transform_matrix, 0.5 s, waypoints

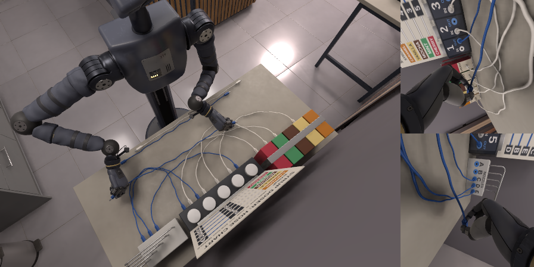R 412 -443 957, 29 -75 -59, 92 39 -5, 3, tips 16 35 124, 16 61 125, 6 45 63, -10 43 56, -22 41 51. L 398 210 957, 23 84 -48, -95 30 6, 3, tips 16 -34 124, 16 -59 126, 6 -44 65, -10 -42 58, -22 -42 53. Base. Camera 718 -151 1937, -34 18 -92, 52 85 -2
right matrix: -0.265 0.920 0.289 0.412 0.531 0.389 -0.753 -0.443 -0.805 -0.046 -0.592 0.957; gripper: 0.003; thumb: 0.016 0.035 0.124; index: 0.016 0.061 0.125; middle: 0.006 0.045 0.063; ring: -0.010 0.043 0.056; little: -0.022 0.041 0.051
left matrix: -0.191 -0.953 0.235 0.398 -0.448 0.297 0.843 0.210 -0.874 0.056 -0.483 0.957; gripper: 0.003; thumb: 0.016 -0.034 0.124; index: 0.016 -0.059 0.126; middle: 0.006 -0.044 0.065; ring: -0.010 -0.042 0.058; little: -0.022 -0.042 0.053
base: 0.000 0.000 0.000

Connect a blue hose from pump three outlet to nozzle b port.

right matrix: -0.436 0.715 0.547 0.477 0.414 0.699 -0.583 -0.415 -0.799 -0.028 -0.600 0.992; gripper: 0.000; thumb: 0.017 0.052 0.118; index: 0.019 0.044 0.119; ring: -0.011 0.043 0.056; little: -0.021 0.041 0.051
left matrix: -0.293 -0.800 0.523 0.472 -0.331 0.599 0.729 0.164 -0.897 0.040 -0.441 0.991; gripper: 0.000; thumb: 0.016 -0.045 0.121; index: 0.017 -0.049 0.123; middle: 0.006 -0.045 0.063; ring: -0.010 -0.043 0.056; little: -0.021 -0.041 0.051
